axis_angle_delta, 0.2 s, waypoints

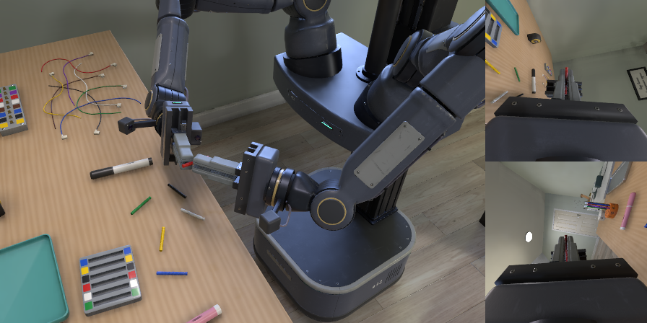R 608 162 184, 27 94 18, 24 11 -96, 5. L 591 186 183, 60 -80 6, -25 -11 96, 5. Camera 829 673 694, -40 -61 -68, -84 55 0

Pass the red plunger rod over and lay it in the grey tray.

right position: 0.0 0.0 0.0; gripper: 0.6
left position: 0.0 0.0 0.0; rotation: -0.49 0.86 -0.10 0.1; gripper: 0.3
